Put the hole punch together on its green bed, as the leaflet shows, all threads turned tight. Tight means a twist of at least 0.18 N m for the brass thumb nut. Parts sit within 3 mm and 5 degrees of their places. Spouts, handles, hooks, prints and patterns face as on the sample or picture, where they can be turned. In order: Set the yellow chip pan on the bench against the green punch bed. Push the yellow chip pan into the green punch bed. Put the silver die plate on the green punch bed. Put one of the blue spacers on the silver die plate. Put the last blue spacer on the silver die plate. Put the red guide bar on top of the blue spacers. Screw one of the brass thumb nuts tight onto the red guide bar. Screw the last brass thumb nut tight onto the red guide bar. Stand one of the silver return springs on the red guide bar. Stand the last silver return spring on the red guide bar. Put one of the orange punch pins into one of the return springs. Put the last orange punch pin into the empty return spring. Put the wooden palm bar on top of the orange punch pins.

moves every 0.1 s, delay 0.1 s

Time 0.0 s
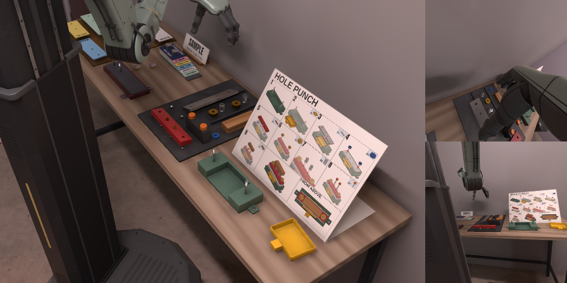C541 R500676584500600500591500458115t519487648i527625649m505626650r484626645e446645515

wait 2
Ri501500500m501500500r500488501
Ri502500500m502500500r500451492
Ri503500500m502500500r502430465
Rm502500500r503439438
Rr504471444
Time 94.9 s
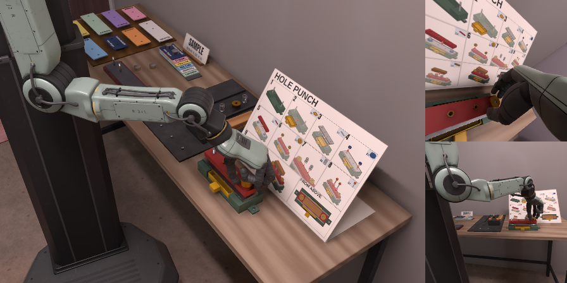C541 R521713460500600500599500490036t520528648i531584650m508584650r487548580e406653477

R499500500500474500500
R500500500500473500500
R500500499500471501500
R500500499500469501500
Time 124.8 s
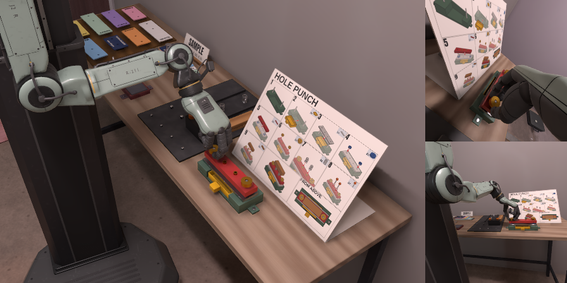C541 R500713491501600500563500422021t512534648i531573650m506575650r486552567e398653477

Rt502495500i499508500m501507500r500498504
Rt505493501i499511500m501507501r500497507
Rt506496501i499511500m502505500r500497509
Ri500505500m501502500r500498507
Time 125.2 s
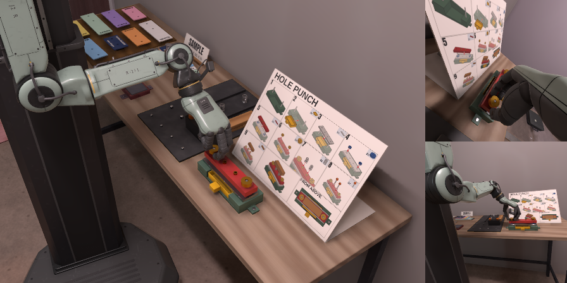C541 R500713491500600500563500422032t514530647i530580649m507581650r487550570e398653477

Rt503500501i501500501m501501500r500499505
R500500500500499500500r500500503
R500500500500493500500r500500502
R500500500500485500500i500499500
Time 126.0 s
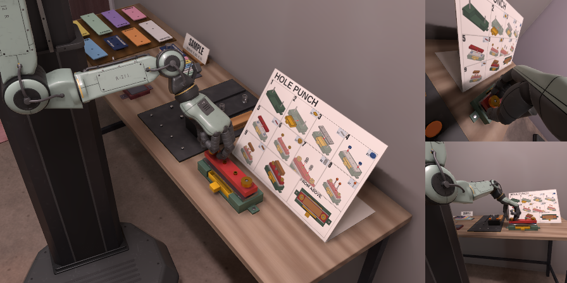C541 R500713491499600500585501447036t519528649i531584650m508584650r487548579e391653475

R500500501500475500500
R500500500501476500500
R500499499501477499500
R499500499500478500500
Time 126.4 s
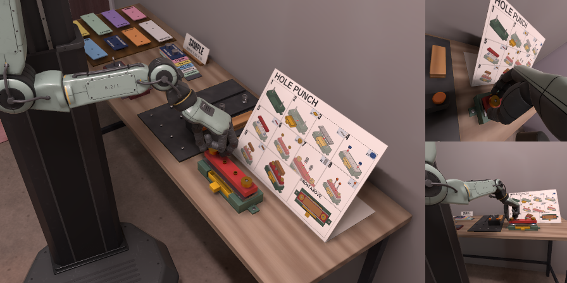C541 R500713491499600500599501484036t519528649i531584650m508584650r487548580e385652475

R499500500500478500500
R500500500500477500500
R500500500500477500500
R501500500500476500500
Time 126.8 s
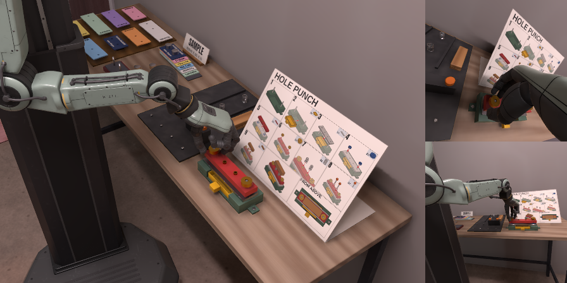C541 R499713491500600500598500519036t519528649i531584650m508584650r487548580e385652478

R501500499500475500500
R500500499500473500500
R500499500500471500500
R500500500500470501500
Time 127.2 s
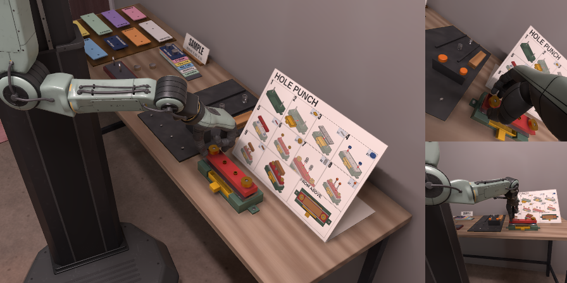C541 R500713491500600499584500555036t519528649i531584650m508584650r487548580e391653479

R500500500500471501500
R500500500500476500500
R500500500500483500500
R500500499500489501500
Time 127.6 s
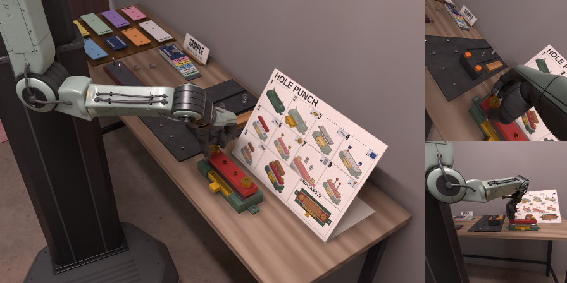C541 R500713491501600500553500585036t519528649i531584650m508584650r487548580e402653478

R500500499500495501500
hold
hold
Rt500504500i500496500m500497500
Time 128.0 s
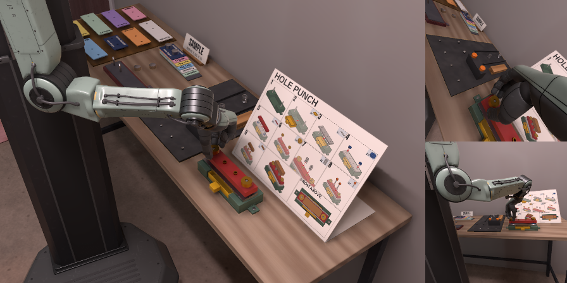C541 R500713491500600500544500590036t519528649i531584650m508584650r487548580e406653477

Rt500506500i500494500m500495500
Ri500494500
Rt500505500i500494500m500495500
Rt500500499i500494500m500495500
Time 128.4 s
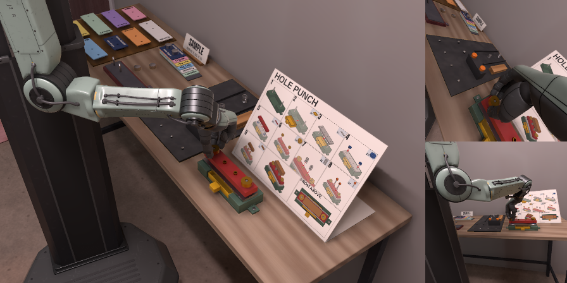C541 R500713491500600500545500590026t519533649i531578650m508579650r487548580e406653477

Rt500499500i500494500m500495500
Ri500499500m500495500
Rt501515497i499493498m500495498r500500499
Rt503531490i497486494m499489494r500500497
Rt504537486i497482493m499486492r500500496
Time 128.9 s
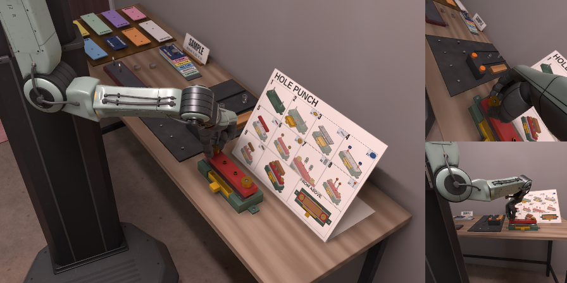C541 R500713491500600500545500590022t519533649i531574651m508575650r487548579e406653477

R499500500500505500500t503529490i497486495m499488495
R500499500500514500500i498485495m500488495r500500497
R500499500500521500500t503529490r500500497
R500500500500524500500t504530489m500486494r500500497
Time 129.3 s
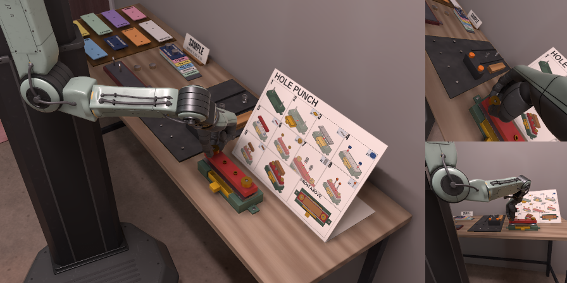C541 R499713491500600500553500585019t518536648i531573650m507575650r487548575e403653478

R500500500500525500500t507532488i496485495m499484493r500501497
R501499500500525499500t510535486i496484494m499481492r500501497
R501499500499524499500t512538484i496483493m499480490r500501497
R501499499499524499500t514537484r500501497
